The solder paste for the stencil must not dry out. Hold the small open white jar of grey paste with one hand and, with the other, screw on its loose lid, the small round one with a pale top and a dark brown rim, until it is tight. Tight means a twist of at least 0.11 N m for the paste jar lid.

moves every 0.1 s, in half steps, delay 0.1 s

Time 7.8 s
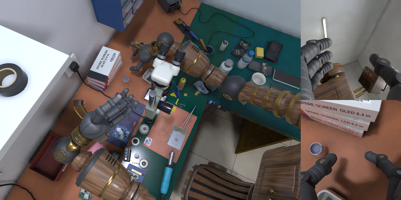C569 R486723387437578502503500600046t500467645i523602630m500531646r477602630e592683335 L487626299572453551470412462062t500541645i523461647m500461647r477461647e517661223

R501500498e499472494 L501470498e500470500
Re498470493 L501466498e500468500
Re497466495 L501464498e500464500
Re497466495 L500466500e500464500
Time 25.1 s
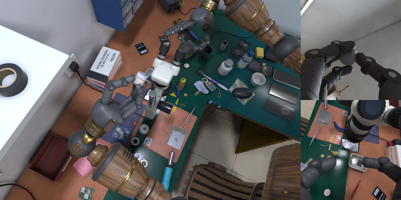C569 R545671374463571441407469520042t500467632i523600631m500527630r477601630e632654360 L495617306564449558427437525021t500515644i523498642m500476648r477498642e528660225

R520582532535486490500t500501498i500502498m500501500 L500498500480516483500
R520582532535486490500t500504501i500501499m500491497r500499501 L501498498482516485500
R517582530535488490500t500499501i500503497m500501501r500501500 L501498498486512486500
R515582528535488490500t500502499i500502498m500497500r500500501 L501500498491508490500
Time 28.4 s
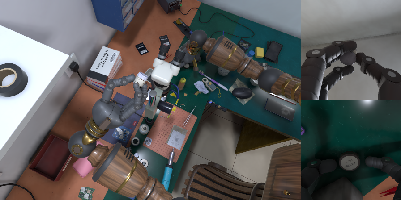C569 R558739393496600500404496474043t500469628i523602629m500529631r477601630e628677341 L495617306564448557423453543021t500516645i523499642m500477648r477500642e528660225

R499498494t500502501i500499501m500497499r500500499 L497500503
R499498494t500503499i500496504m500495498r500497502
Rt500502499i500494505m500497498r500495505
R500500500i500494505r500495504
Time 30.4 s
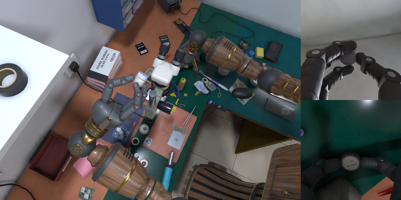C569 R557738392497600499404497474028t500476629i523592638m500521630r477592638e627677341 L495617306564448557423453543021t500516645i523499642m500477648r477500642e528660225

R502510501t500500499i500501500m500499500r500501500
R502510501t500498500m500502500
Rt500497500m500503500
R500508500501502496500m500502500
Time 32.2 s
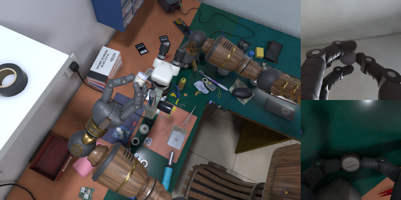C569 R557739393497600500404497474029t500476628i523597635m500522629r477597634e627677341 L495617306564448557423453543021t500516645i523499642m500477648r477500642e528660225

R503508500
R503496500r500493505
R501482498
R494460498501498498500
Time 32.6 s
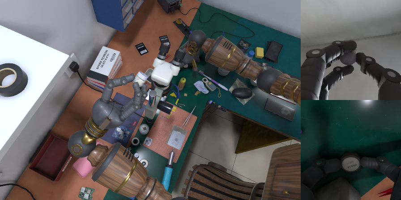C569 R557738393497600500404497474028t500476628i523594636m500522630r477593637e627677341 L494617306564448558423453543021t500516645i523499642m500477648r477500642e528660225

R480442496500496503500i500499501m500497500r500496503
R460428492499490507500t500502500i500501499m500498500r500499500
R441422490500486510500i500503498r500501499
R432422491500484513500r500503498
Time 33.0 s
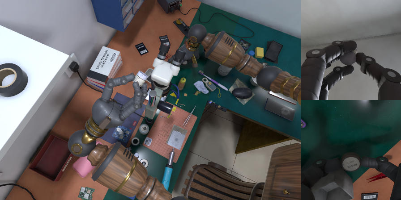C569 R552727392495600500405495470029t500477628i523592638m500522630r477589640e625675343 L495617306564448557423453543021t500516645i523499642m500477648r477500642e528660225

R431422492500484513500i500504497r500501499
R432420491500482516500
R434418492500482516500i500502498r500500499
R436418496500480516500
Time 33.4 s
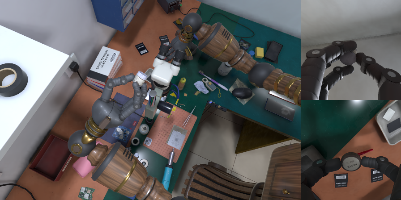C569 R535708390484599498411484457029t500477629i523594637m500523631r477589639e613671345 L494617307564448558423453543021t500516645i523499642m500477648r477500642e528660225

R434418498502478517500
R434420498502478520500
R434420498502476520500
R436418496502474520500
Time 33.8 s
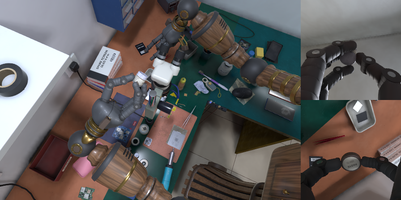C569 R521690389471596495422474443029t500477629i523591639m500523631r477591638e602664347 L494617306563448558423453543021t500516645i523499642m500477648r477500642e528660225

R438418493503474521500
R444420490504472524500
R449422483504470524500
R456426474505470522500
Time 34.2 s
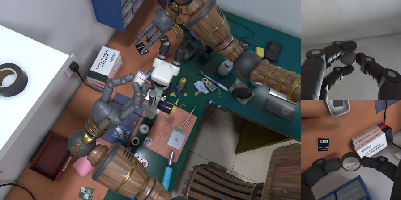C569 R507672387458590490441464427029t500477629i523591639m500523631r477591638e593657348 L494617306563448558423453543021t500516645i523499642m500477648r477500642e528660225

R464428468506470521500
R475430461506470521500
R481432453507470519500
R489436447509468520500
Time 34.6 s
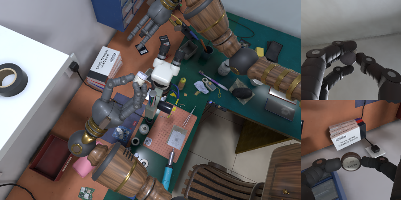C569 R500658381448584484462461416029t500477629i523591639m500523631r477591637e590654348 L494617306564448558423453543021t500516645i523499642m500477648r477500642e528660225

R494438441509468520500
R503442437509468518500
R507446433509468518500
R510448428509468518500
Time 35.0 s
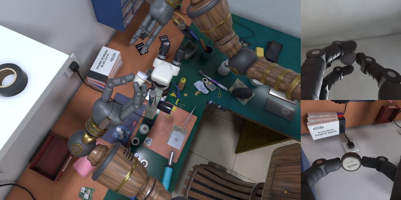C569 R498645368441578477489464407029t500477629i523591639m500523631r477591637e589654348 L495617306564448557423453543021t500516645i523499642m500477648r477500642e528660225

R514450426509468518500
R517452426509468518500t500503499m500496499r500499501
R519452427509468518500i500504497r500498502
R518450429509470518500i500503498m500495498r500497502
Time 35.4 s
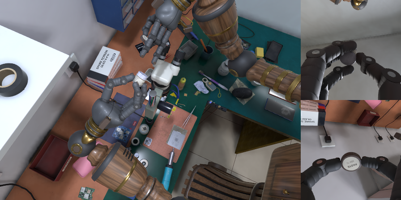C569 R502633350438571467519473406029t500477629i523591639m500523631r477591638e589656346 L495617306564448557423453543021t500516645i523499642m500477648r477500642e528660225

R518450429510470519500t500504498i500502499r500495503
R516450430509470520500i500501499r500494503
R515448435508470522500i500499500r500495503
R511444439506470524500t500503499m500496499
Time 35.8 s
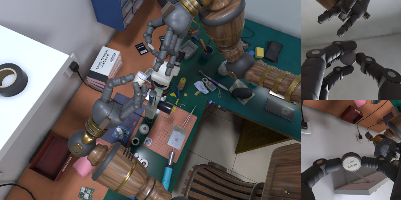C569 R505623336436565459540483410028t500477628i523592638m500522630r477586640e587656345 L494617306564448557423453543021t500516645i523499642m500477648r477500642e528660225

R512442442505470522500t500502499i500497502r500499501
R510442444504472524500i500496502m500497499r500502499
R506446445504474524500i500497502r500504498
R494468451503480518500i500499500r500505497
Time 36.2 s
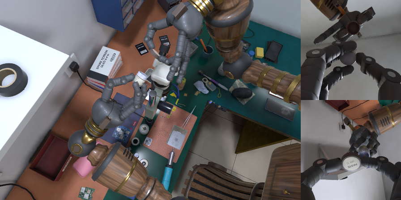C569 R507609322436555447563498422028t500477628i523588640m500523631r477584642e582653343 L494617306564448558423453543021t500516645i523499642m500477648r477500642e528660225

R485490459501488511500i500502499
R486502476
Ri500502499r500502499
R502500501500500500500
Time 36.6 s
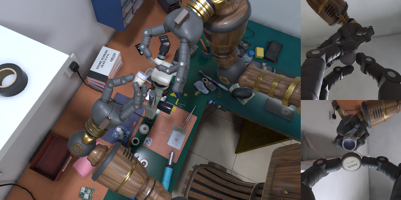C569 R505607314436551442568503427028t500477628i523590639m500523631r477589639e578654338 L494617306564448557423453543021t500516645i523499642m500477648r477500642e528660225

hold
hold
hold
L500500497
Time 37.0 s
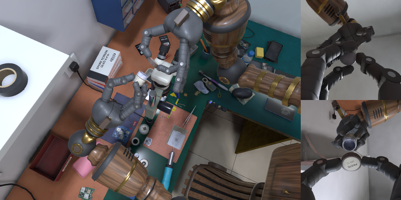C569 R505607315436551442568503427028t500477628i523590639m500523631r477590639e578654338 L495617307564448558423453543021t500516645i523499642m500477648r477500642e528660225

hold
hold
R501498498 L500498500
hold
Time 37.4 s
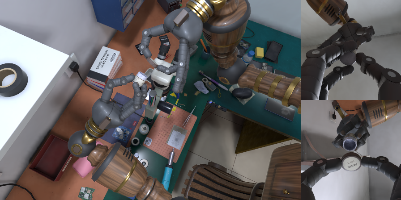C569 R505607315436551442568503427028t500477628i523590639m500523631r477590639e578654338 L495617306564448558423453543021t500516645i523499642m500477648r477500642e528660225

hold
R497506500498500499500
R496512499497498497500
R491518498493496496500
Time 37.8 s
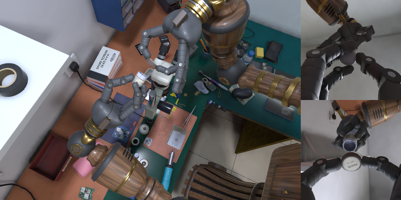C569 R505608314437551442569502427028t500477628i523590639m500523631r477590639e578655338 L494617306564448557423453543021t500516645i523499642m500477648r477500642e528660225

R487520494491496495500
R488518493494496495500
R489514491495498496500
R492510491
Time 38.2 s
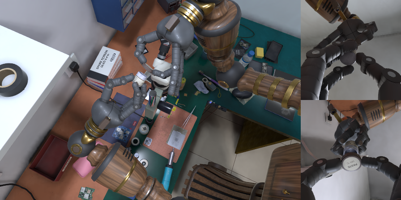C569 R502612313440550437571496430028t500477628i523590639m500523631r477590639e577657335 L494617306564448558423453543021t500516645i523499642m500477648r477500642e528660225

R494506492
R497504495
R497502495
R497502495
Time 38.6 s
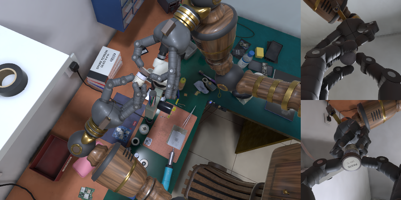C569 R500613312440550437571495429028t500477628i523590639m500523631r477590639e576658333 L494617306564448558423453543021t500516645i523499642m500477648r477500642e528660225

R495502496
R495502496 L501498498502500501500
R497502495 L501498498503498503500
R497502495 L501498498502498504500
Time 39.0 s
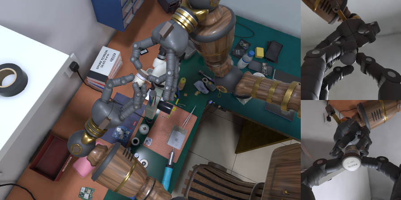C569 R499614311440550437571495429028t500477628i523590639m500523631r477590639e575659332 L494617306564448557423452542021t500516645i523499642m500477648r477500642e528660225

R497502495 L501500498502498504500
R497504495 L501498498503498503500
R494504495 L502498501503498503500
R495502496
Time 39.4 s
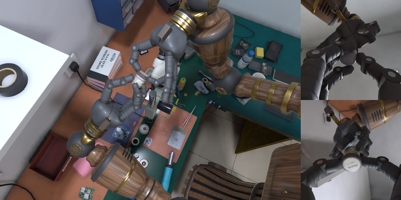C569 R499615310440550437571495429028t500477628i523590639m500523630r477590639e575659331 L494617306564449557424450540021t500516645i523499642m500477648r477500642e527660225

Rm500495499
Ri500498501r500498501
Rt500502500i500497502r500496502
Ri500496502r500495503
R498502499i500496502r500495503
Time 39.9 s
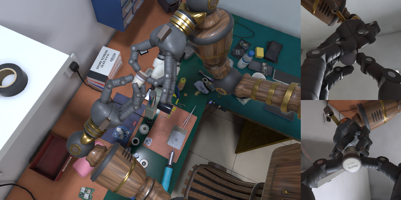C569 R499615310440550437571495429028t500478628i523588640m500523630r477587640e575659331 L494617306564449558424449540021t500516645i523499642m500477648r477500642e527660225

Ri500496502
R497502500
Ri500497501m500494499r500498501
R497502497
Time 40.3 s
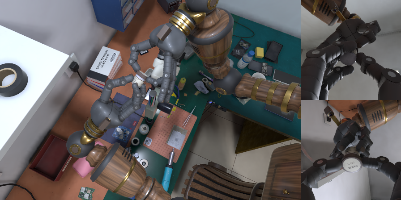C569 R498615310440550437571495429028t500478628i523584642m500523630r477584642e575659331 L494617306564449558424449540021t500516645i523499642m500477648r477500642e527660225

R497504495
R497502495
hold
hold
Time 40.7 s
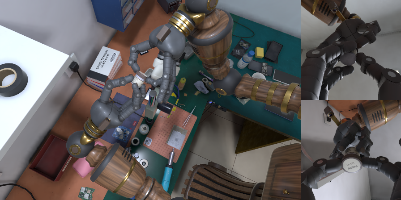C569 R498615310440550437571495429028t500478628i523582643m500522630r477583643e575659330 L494617306564449558424449540021t500516645i523499642m500477648r477500642e527660225

hold
R498502496
R499502494
hold
R499502494
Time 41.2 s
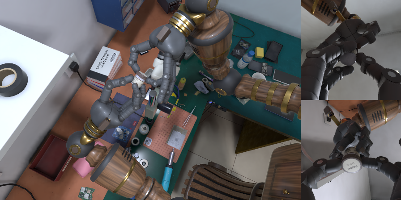C569 R498615309440550437571496429028t500478628i523582643m500522630r477583643e575660330 L494617306564449558424449540021t500516645i523499642m500477648r477500642e527660225

hold
R497504495
hold
hold
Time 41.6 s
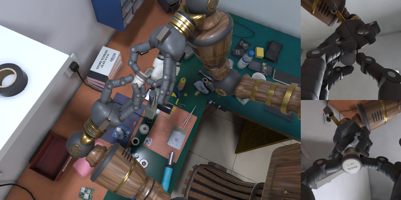C569 R498615309440550437571496429027t500477628i523582643m500522629r477583643e575660330 L494618306564449557424449540021t500516645i523499642m500477648r477500642e527660225

hold
Rt500504499i500501500m500494499
Rt500507497i500502500m500488496r500501499
Rt500510496i500500501m500483493r500499500
Ri500497502r500498501
Rr500497502
R498500499m500484494r500496502
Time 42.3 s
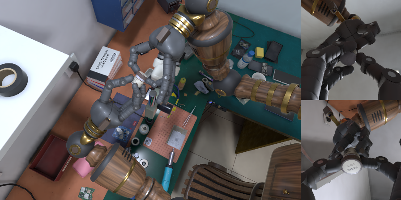C569 R498616309440550437571496429026t500478627i523582643m500521629r477582643e574660330 L494617306564449558424449540021t500516645i523499642m500477648r477500642e527660225

Ri500498501 L504496501
R498502499498502499500 L504496501502498501500
R498502499491508492500 L504496501511490509500
R498502499483514483500 L504496501520482519500
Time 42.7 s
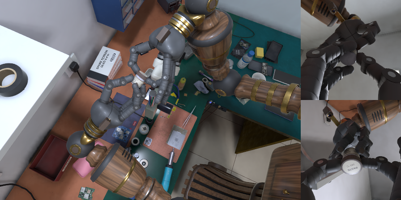C569 R498616309440549437570494429026t500478628i523580644m500521629r477578645e574660330 L494617306564449558424448538021t500516645i523499642m500477648r477500642e527660225

R498502499473522473500 L506496499531470531500
R498502499467530465500 L504494498539462540500
R500502497464534459500 L505494497544458544500
R500502497464536459500 L507496498545458545500
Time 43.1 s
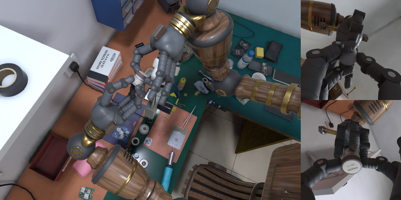C569 R498616309439550438548460422026t500478628i523580645m500521629r477578645e575660329 L494617306562450561438422499021t500516645i523499642m500477648r477500642e529662224

R498502499462536461500 L506496499545458545500
R500502500461534460500 L506496499545456545500
R500502500461534460500 L506496499545456545500
R498502499462534461500 L507496498544458547500
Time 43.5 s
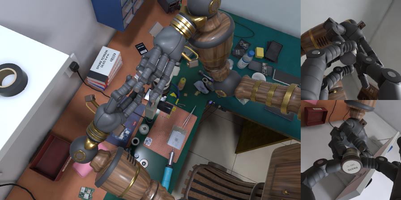C569 R498616309438550439516433428026t500478628i523580645m500521629r477578645e575660329 L495617305559450564469413461021t500516645i523499642m500477648r477500642e530664223

R500502497462534461500 L507496498544458547500
R500502497461534460500 L506498499545458545500
R500502500461536460500 L506498499547458547500
R500502500461536460500 L506498499547456547500
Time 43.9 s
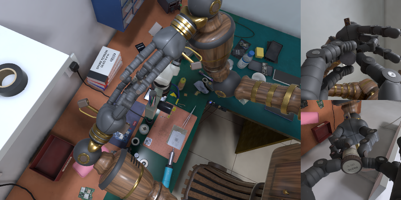C569 R498616309437551441473415455026t500478628i523580645m500522629r477578645e574660329 L495617305556449565520432429021t500516645i523499642m500477648r477500642e533667223

R501502498461534460500 L504498501545456545500
R500502497462534461500 L504498501545458545500
R498502499464534459500 L504498501545460545500
R500502500462534458500 L504498501544458544500
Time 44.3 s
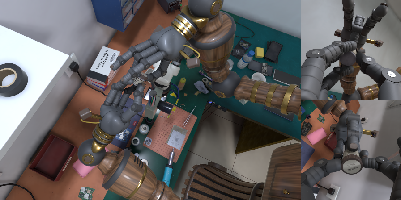C569 R498616309438553442441420490026t500479628i523580645m500522629r477578645e573660328 L496618305553445565561472426021t500516645i523499642m500477648r477500642e535669223

R500502500461534460500 L504498501544458544500
R501504498461534460500 L504498501545458545500
R501504498461534460500 L502500501545458545500
R501502498462534458500 L500500503545458545500
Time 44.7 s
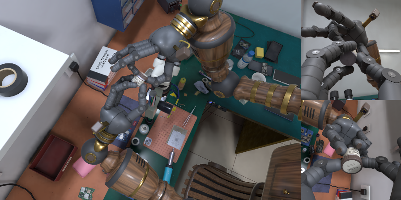C569 R498616309439554442424439523026t500478628i523580645m500522629r477578645e572659328 L496618305552442563582513444021t500516645i523499642m500477648r477500642e537670223

R500502497464534459500 L500498503545458545500
R500502497462534461500 L500498503544458544500
R501502498461534460500 L502498504543458546500
R501502498462532461500 L501498506542460543500
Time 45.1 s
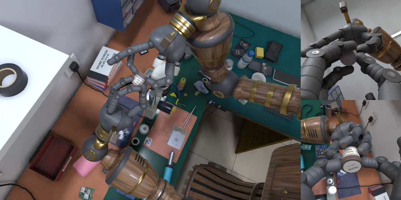C569 R498615309441556442422479559026t500479627i523580645m500522630r477578645e571658327 L496619305553439559580558488021t500516646i523499642m500477648r477500642e536668224

R501502498472526471500 L500498503533468532500
R501504498483516480500 L499498502522478521500
R501504498487512484500 L500496500516484516500
R501502498486512486500 L500496500514486514500
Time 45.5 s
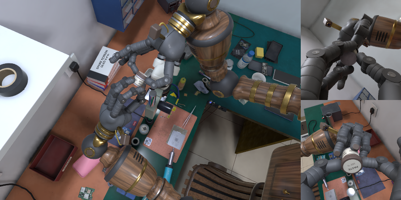C569 R498615309442557441430502571026t500479627i523580645m500522630r477578645e571657327 L496619306554438557567572514021t500517646i523499642m500478648r477500642e535667225

R501502498487512487500 L499496502514486514500
R501504498486514486500 L500496503517484517500
R501502498476522475500 L500496503527474527500
R501502498468528466500 L499496502537466536500
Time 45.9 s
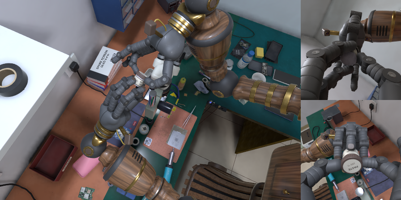C569 R498615309442557441441520578026t500479627i523580645m500522630r477578645e571657327 L496619306555438556553578534021t500517646i523499642m500478648r477500642e534666225

R501500498506494508500 L501500498494508492500
hold
hold
hold
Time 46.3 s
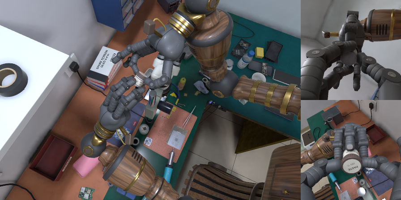C569 R498615309442556441438516577026t500479628i523580645m500522630r477578645e571657327 L496619306555438556556577530021t500517646i523499642m500478648r477500642e534666225

R500500500
hold
R500500500498502496500 L500498500503496503500
R501500498497504495500 L500498500505494507500
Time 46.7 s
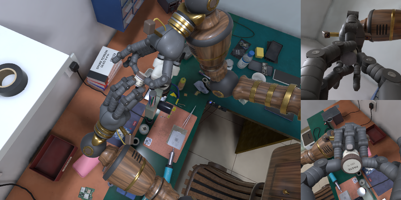C569 R498615309442557441438517577026t500479628i523580645m500522630r477578645e570657327 L496619306555438556555577531021t500517646i523499642m500478648r477500642e534666225

R501498498494508492500 L501498498508492509500
R501500498492508491500 L500496500509490510500
R501500498491506492500 L500498500508492509500
R500500500494506495500 L500498500506494508500
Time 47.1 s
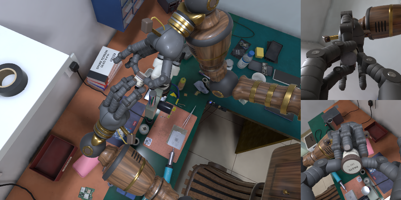C569 R498615308442557441443524579026t500479628i523580645m500522630r477578645e570657327 L496619306556439556548579538021t500517646i523499642m500478648r477500642e533665225

hold
hold
Ri500499500m500484494
Rt500504498m500492498
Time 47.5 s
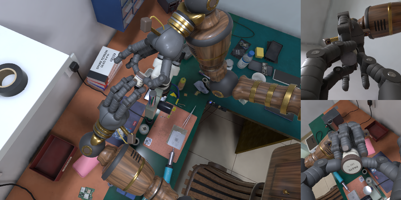C569 R498615309442557442445525580026t500479628i523579645m500522630r477578645e570657327 L496619306556439556546579540021t500517646i523499642m500478648r477500642e533665225

R503500500t500499500i500501500m500499500
Rt500498500i500501500m500501500
R501500498t500497500m500502499
Rt500496500m500503499
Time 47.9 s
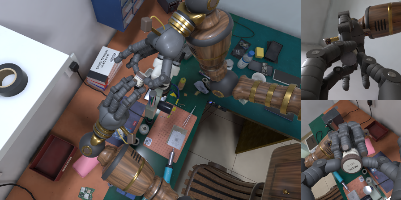C569 R498615309442557442445525580030t500477628i523580645m500524630r477578645e570657327 L496619306556439556546579540021t500517646i523499642m500478648r477500642e533665225

Rt500494501i500507496m500505500r500508496
Ri500512493r500516491
Ri500517489r500517490 Lt500485494i500497501m500525491r500497502
Ri500515489m500501500r500515490 Lt500491497i500494503m500520494r500494503
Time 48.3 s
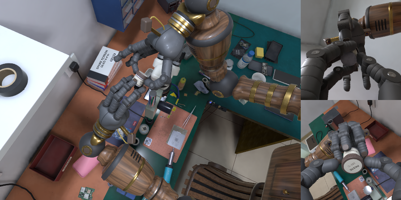C569 R498615309442557442445526580039t500472629i523590639m500528630r477591638e570657327 L496619306556439556546579540021t500517646i523499642m500478648r477499642e533665225

Ri500511492r500511492
R500500500i500507494r500507494 Lm500520494
R500502503r500504496 Lt500490496i500498500m500519494
R500502503495502506500i500502498
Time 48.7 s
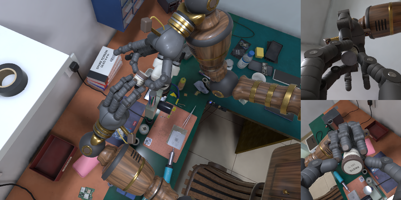C569 R498616309442557442445526580041t500470629i523601630m500528630r477600632e571657327 L496619306556439556546579540022t500518646i523494645m500479648r477494644e533665225

R502502501487504515500
R502500501482506522500r500502498
R502498501481506523500
R503498500481506523500r500505496
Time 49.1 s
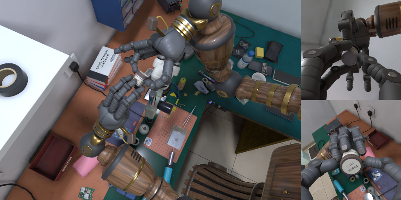C569 R498616309433541439444527579041t500470629i523602629m500528630r477597634e579664330 L496619306556439556546579540022t500519646i523493644m500479648r477494645e533665225

R501500498480506525500
R501500498480508525500
R500500500481508523500
R500498500481506523500r500502498
